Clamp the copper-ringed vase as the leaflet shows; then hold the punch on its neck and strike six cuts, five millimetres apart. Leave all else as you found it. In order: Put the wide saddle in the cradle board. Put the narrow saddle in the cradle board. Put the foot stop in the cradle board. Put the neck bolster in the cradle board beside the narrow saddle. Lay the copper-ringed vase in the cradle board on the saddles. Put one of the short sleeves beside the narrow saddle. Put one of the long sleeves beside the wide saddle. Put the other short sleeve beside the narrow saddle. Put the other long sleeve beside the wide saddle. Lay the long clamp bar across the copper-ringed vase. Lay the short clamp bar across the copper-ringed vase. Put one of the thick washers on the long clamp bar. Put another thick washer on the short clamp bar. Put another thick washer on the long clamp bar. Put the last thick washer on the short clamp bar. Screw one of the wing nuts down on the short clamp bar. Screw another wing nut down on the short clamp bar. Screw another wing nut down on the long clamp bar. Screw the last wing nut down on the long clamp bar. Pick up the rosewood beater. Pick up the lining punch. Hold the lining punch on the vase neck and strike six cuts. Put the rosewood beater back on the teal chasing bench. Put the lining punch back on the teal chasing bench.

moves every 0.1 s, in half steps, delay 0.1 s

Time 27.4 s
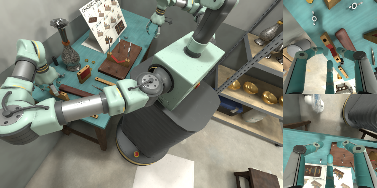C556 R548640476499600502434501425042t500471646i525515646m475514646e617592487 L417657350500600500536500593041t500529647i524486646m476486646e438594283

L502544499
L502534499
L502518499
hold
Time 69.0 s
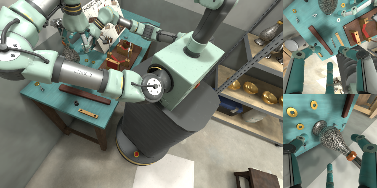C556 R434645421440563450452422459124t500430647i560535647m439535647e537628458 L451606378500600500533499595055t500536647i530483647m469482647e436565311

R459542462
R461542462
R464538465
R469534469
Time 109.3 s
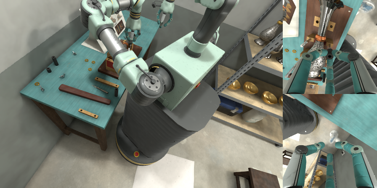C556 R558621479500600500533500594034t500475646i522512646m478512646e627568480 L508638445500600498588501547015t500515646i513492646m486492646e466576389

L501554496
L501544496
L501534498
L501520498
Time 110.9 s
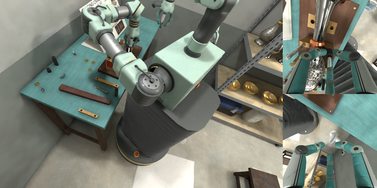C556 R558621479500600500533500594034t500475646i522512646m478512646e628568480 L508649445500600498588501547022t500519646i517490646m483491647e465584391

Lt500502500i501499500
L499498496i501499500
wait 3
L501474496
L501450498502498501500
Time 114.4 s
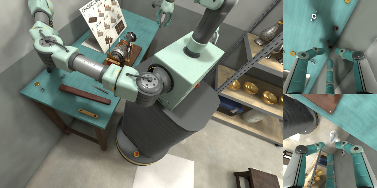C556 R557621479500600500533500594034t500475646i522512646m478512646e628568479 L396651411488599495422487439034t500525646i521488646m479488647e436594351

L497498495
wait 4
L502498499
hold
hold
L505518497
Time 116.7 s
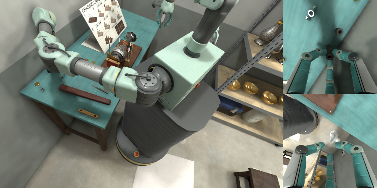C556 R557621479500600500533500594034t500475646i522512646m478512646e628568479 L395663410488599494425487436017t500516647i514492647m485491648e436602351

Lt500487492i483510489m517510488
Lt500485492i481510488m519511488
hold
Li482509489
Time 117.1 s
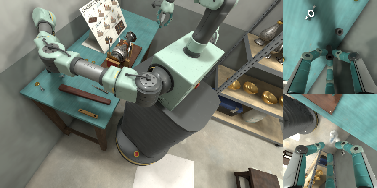C556 R557621479500600500533500594034t500475646i522512646m478512646e628568479 L395663410488599494425487436015t500515645i514493645m487492646e436602351

hold
hold
L501478498
L504458499500502500500
L518432503502508501500
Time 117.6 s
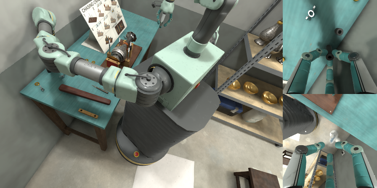C556 R557621479500600500533500594034t500475646i522512646m478512646e628568479 L395662410488599494424487436015t500515645i514493645m487492646e436602351

L540422507500514500500
L569422513500524500500e494468486
L592430519501532498500e497472489
L607438525501536498500
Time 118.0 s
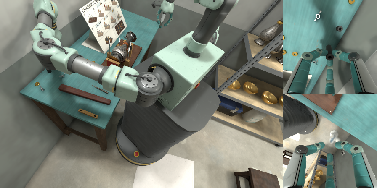C556 R557621479500600500533500594034t500475646i522512646m478512646e628568479 L402650412487599495419487443015t500515645i514493645m487492646e435595349

L609442526501538496500
L612442524499538496500
L612440524499540496500i481508490m518511489
L612440524499540496500
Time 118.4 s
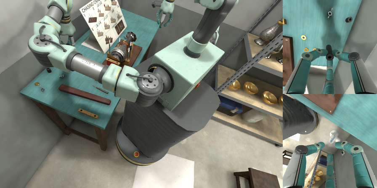C556 R557621479500600500533500594034t500475646i522512646m478512646e628568479 L421640417488599499408488462015t500515645i513493645m487492646e435590347

L611442526501540496500
L611440526501540496500
L611442526501538498500
L609440526499538498500
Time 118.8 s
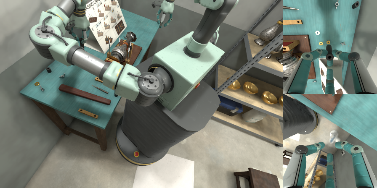C556 R557621479500600500533500594034t500475646i522512646m478512646e628568479 L440630421489599502402489485015t500515645i513492646m486493646e437584351

L609442526499538498500
L609440526499540496500
L610442524499540496500
L606444523499538498500
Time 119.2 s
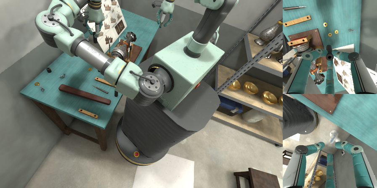C556 R558621479500600500533500594034t500475646i522512646m478512646e628568480 L458621426491600503401491507015t500515645i513492646m486493646e441577358

L596452520499534498500
L572472516501526498500
L547494509501516498500
L522504502501508498500
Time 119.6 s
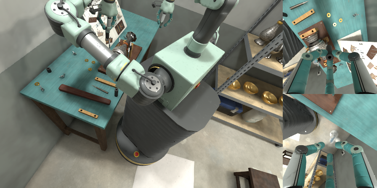C556 R558621479500600500533500594034t500475646i522512646m478512646e628568480 L474614430492600504404492526015t500515645i513492646m486493646e447571366

hold
hold
hold
L501498498
L501500498
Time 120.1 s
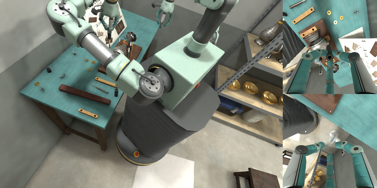C556 R557621479500600500533500594034t500475646i522512646m478512646e627568480 L475615430493600504404492528015t500515645i513492646m486493646e447571367

L501506496498500499500
L499514496496500499500
L500518494
L499518496
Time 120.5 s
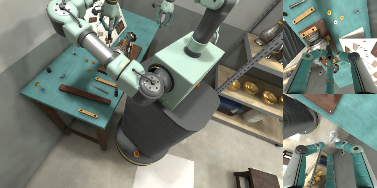C556 R558621479500600500533500594034t500475646i522512646m478512646e628568480 L475616430493600503404493528015t500515645i513492646m486493646e447572367

L501518496
L501518498
L501514496
hold
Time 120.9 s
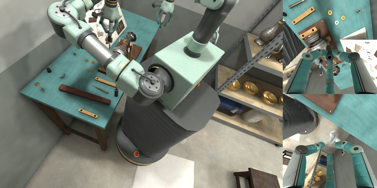C556 R557621479500600500533500594034t500475646i522512646m478512646e628568480 L475620430494600502404493528015t500515645i513492646m486493646e447574368

hold
hold
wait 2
L501514498
L501534498e496534507
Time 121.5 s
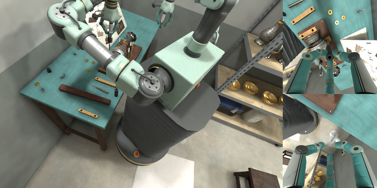C556 R557621479500600500533500594034t500475646i522512646m478512646e628568480 L475621430494600502404493528015t500515645i513492646m486493646e447575368

L499554498e492550506
L499564496
L499568496
L501568496
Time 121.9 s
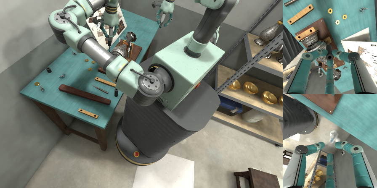C556 R557621479500600500533500594034t500475646i522512646m478512646e628568480 L475628430494600502404494528015t500515645i513492646m486493646e445581368

L501558496
L501546498
L501534498i482509489m519509489
L501526496
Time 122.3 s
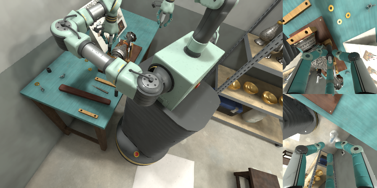C556 R557621479500600500533500594034t500475646i522512646m478512646e628568480 L475639430494600502404493528015t500515645i513492646m486493646e444589368

L501516496
hold
hold
Lt500490495i486507492m514508492
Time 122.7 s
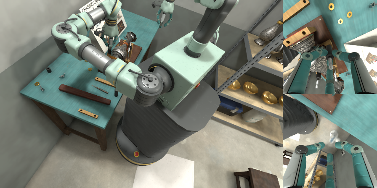C556 R558621479500600500533500594034t500475646i522512646m478512646e628568480 L475642430494600503404493528015t500515645i513493646m487492646e444591368

Lt500496499i495502498m505503498
Lt500501500i501500500m499500500
Lt500502500i502499500m498499500
Lt500503500i502498500m498498500
hold
Li501499500m499499500
Lt500501500i502499500m498499500
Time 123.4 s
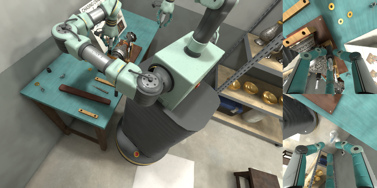C556 R557621479500600500533500594034t500475646i522512646m478512646e628568480 L475643430494600502404493528022t500519646i516491646m484490646e444592368

Lt500502500
Li502499501
Lt500502501
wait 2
L501476498m499500501
L499452498
L491422494500498500500
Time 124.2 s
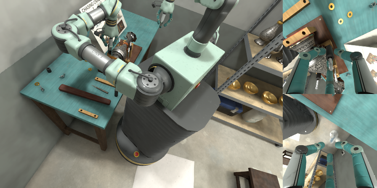C556 R557621479500600500533500594034t500475646i522512646m478512646e628568480 L475643430494600502404493528027t500521647i518489647m482489646e444591368

L478412488502494501500t500504500i503498500m497498500
L447444473502482501500
L415488460504472499500t500503500
L391526450504464499500
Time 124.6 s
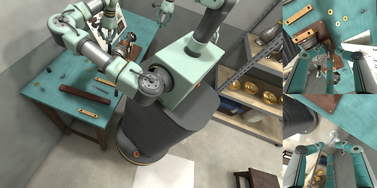C556 R558621479500600500533500594034t500475646i522512646m478512646e628568480 L472630429493600503403493525032t500524647i520488647m480488647e444582366

L380540446504462499500
L380542446504460499500
L382544447504460499500
L384542447504460501500e475544431
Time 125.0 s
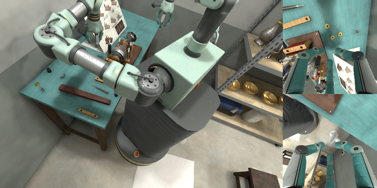C556 R557621479500600500533500594034t500475646i522512646m478512646e628568480 L453636421494600504400493504034t500525647i521487647m478487647e437587352

L384542447504460501500
L382542447505462504500
L382542447505462504500
L382542447505462504500
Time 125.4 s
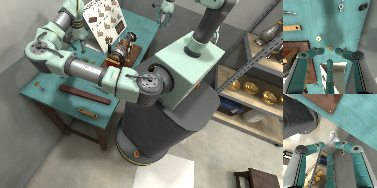C556 R558621479500600500533500594034t500475646i522512646m478512646e628568480 L433643413493600504402494480034t500525647i521487647m478487647e433594340

L382542447504460501500
L384542447504460501500
L384542447505460504500
L388540449505462504500
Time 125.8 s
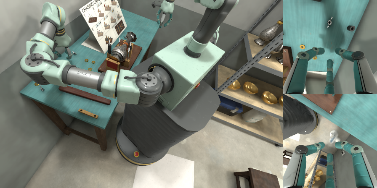C556 R557621479500600500533500594034t500475646i522512646m478512646e628568480 L413651404491599505409494458034t500525647i521487647m478487647e431599332

L395538451503464505500
L414530460503470503500
L434522469501478502500
L462512481501488502500
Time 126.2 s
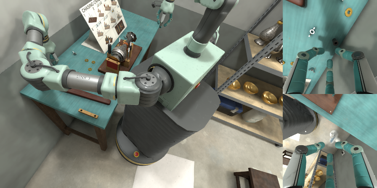C556 R557621479500600500533500594034t500475646i522512646m478512646e628568480 L395658396488599505420494440034t500525647i521487647m478487647e431603329

hold
hold
hold
hold
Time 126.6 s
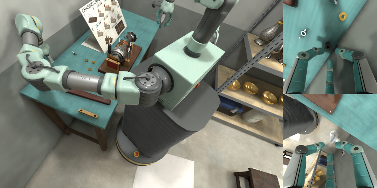C556 R557621479500600500533500594034t500475646i522512646m478512646e628568480 L389659394487599505424493436034t500525647i521487647m478487647e431603329

L501498498
L501502498
L503518497
L503536497502498501500
L503550497
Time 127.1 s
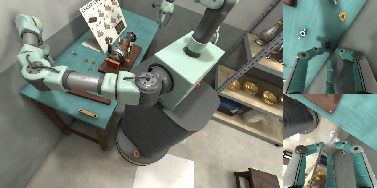C556 R557621479500600500533500594034t500475646i522512646m478512646e628568480 L389660394487599505424493436034t500525647i521487647m478487647e431604329

L503554497
L503544497
L502534499
L501518498
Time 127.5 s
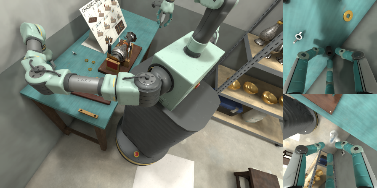C556 R557621479500600500533500594034t500475646i522512646m478512646e628568480 L390669394487599505424493435034t500525647i521487647m478487647e432609329

hold
hold
hold
L503498497
L505498497498502501500
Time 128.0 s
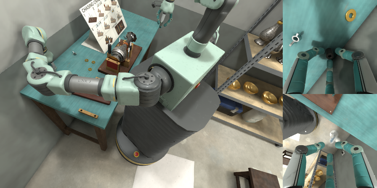C556 R557621479500600500533500594034t500475646i522512646m478512646e628568480 L390672394487599505424493435034t500525647i521487647m478487647e432611329

hold
hold
L502496499500500500500
hold
Lt500491500i492505500m508505500
